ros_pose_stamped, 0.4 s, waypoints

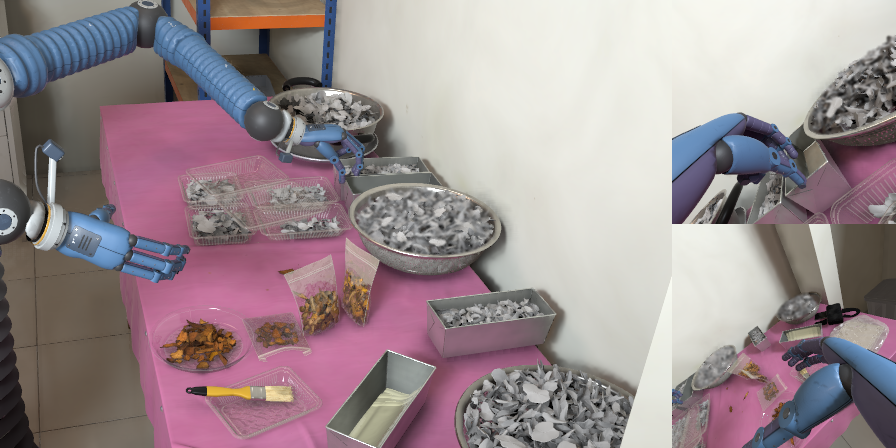R 673 -1 301, -9 91 -41, 97 -2 -26, 116, tips 15 -27 139, 23 111 142, 6 111 142, -11 111 137. L 668 725 106, 39 34 -86, -64 -57 -51, 21, tips 15 -24 144, 24 -60 142, 6 -60 142, -9 -32 71. Camera 1407 -884 955, -37 79 -49, 89 46 6
right_pose: {position: {x: 0.6732, y: -0.0006, z: 0.3007}, orientation: {x: -0.645, y: -0.535, z: -0.305, w: 0.452}}
right_gripper: {position: 0.1162}
right_thumb: {thumb_x: 0.0150, thumb_y: -0.0270, thumb_z: 0.1387}
right_index: {index_x: 0.0230, index_y: 0.1107, index_z: 0.1422}
right_middle: {middle_x: 0.0061, middle_y: 0.1109, middle_z: 0.1421}
right_ring: {ring_x: -0.0106, ring_y: 0.1115, ring_z: 0.1375}
left_pose: {position: {x: 0.6682, y: 0.7248, z: 0.1058}, orientation: {x: -0.879, y: 0.396, z: -0.112, w: 0.243}}
left_gripper: {position: 0.0210}
left_thumb: {thumb_x: 0.0151, thumb_y: -0.0235, thumb_z: 0.1444}
left_index: {index_x: 0.0241, index_y: -0.0596, index_z: 0.1421}
left_middle: {middle_x: 0.0060, middle_y: -0.0595, middle_z: 0.1424}
left_ring: {ring_x: -0.0090, ring_y: -0.0319, ring_z: 0.0706}

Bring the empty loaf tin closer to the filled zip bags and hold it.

right_pose: {position: {x: 0.6730, y: -0.0006, z: 0.3007}, orientation: {x: -0.645, y: -0.535, z: -0.306, w: 0.452}}
left_pose: {position: {x: 0.6724, y: 0.7295, z: 0.0638}, orientation: {x: -0.879, y: 0.396, z: -0.112, w: 0.242}}
left_gripper: {position: 0.0126}
left_thumb: {thumb_x: 0.0151, thumb_y: -0.0310, thumb_z: 0.1444}
left_index: {index_x: 0.0235, index_y: -0.0574, index_z: 0.1416}
left_middle: {middle_x: 0.0060, middle_y: -0.0554, middle_z: 0.1411}
left_ring: {ring_x: -0.0090, ring_y: -0.0313, ring_z: 0.0693}
